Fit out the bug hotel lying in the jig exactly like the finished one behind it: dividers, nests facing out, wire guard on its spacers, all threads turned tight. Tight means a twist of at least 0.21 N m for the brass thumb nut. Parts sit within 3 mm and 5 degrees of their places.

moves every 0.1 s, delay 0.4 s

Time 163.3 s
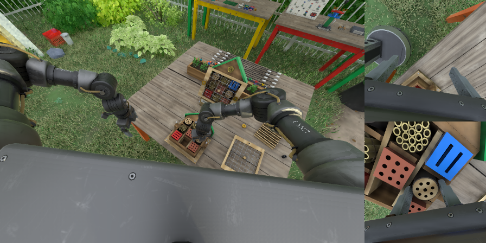C562 R526693318500600500599500516057e576589312 L428657326500600500506500600110e377553320

R526466476
R536477468
R541488463e540492491
R542497461
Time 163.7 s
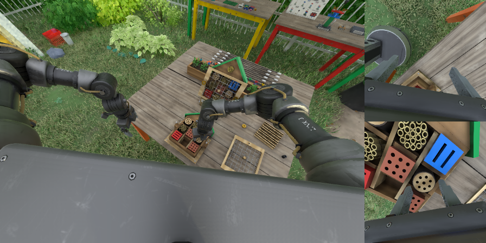C562 R529683316500600500599500516057e581582314 L428657325501600500506500600110e377553320

R542501461
R542503460
R542504460
R542504461
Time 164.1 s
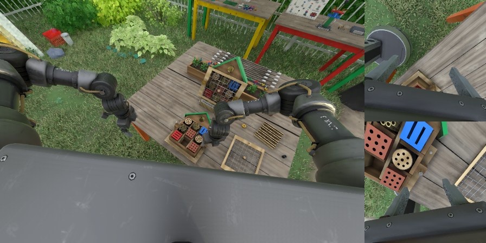C562 R542676304500600500599500516072e593578312 L428657326500600500506500600110e377553320

R541504462
R542504461e545501461
R541504461
R541503461e549500442
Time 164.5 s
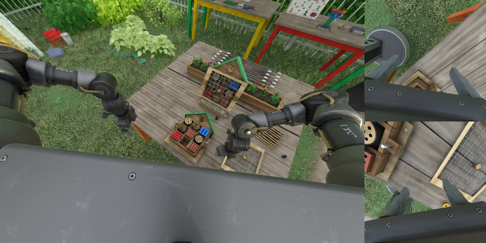C562 R559677288500600500599500516072e611580303 L428656326501600500506500600110e377553320

R541504461e550500430
R542504461
R542504461
R541503462
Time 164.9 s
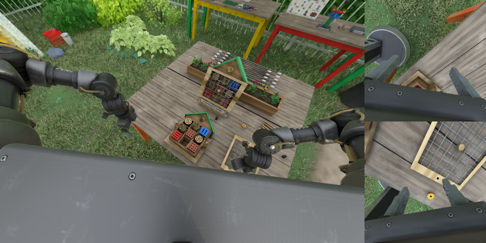C562 R578679269500600500599500516072e634582280 L428657325501600500506500600110e377553320

R541503462
R541503463
R541504462
R541506462
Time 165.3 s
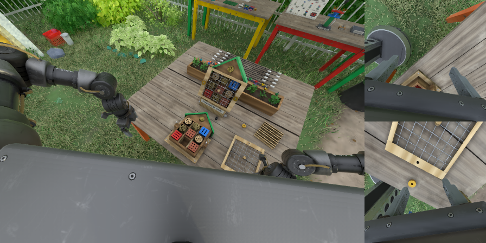C562 R593681255500600500599500516072e647579258 L428656326500600500506500600110e377553320

R540508463
R533510470
R524511478
R512508488
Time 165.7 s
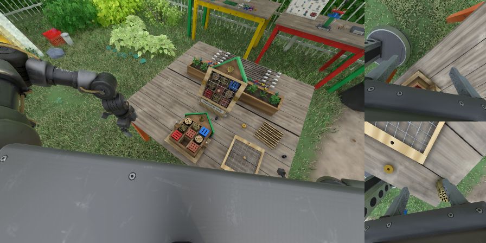C562 R610682240500600500599500516072e656568232 L428656326501600500506500600110e377553320

hold
R500500500
hold
hold
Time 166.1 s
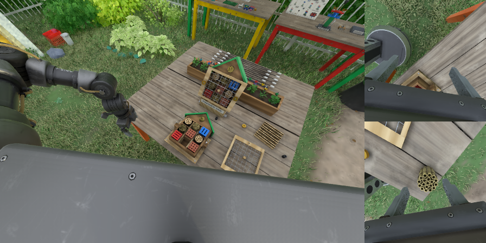C561 R623686228500600500599500516072e657562222 L428656326500600500506500600110e377553320

R501510500
R502519500
R501521500
R500517500
R500510499
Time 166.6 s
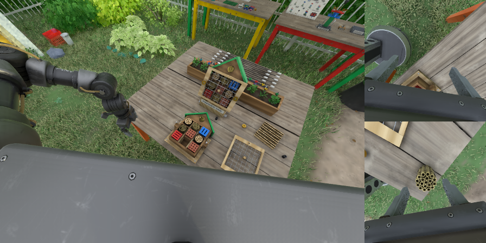C561 R623688228500600500599500516072e657563223 L428656326500600500506500600110e377553320

hold
hold
R499500500500500500472
hold
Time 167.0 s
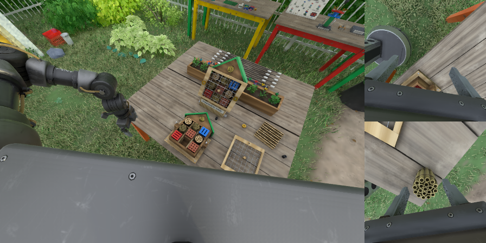C562 R623695227500600500599500516072e655569226 L428656325500600500506500600110e377553320

hold
hold
hold
hold
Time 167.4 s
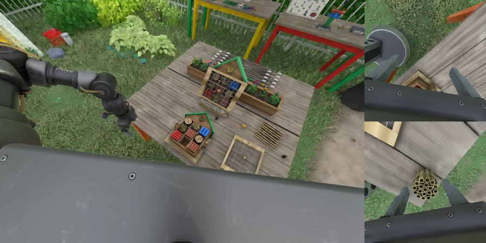C562 R623695228500600500599500516072e655569226 L428656326500600500506500600110e377553320

R500498500
R500490500
R500481500500500500490
R500476500
R500477500
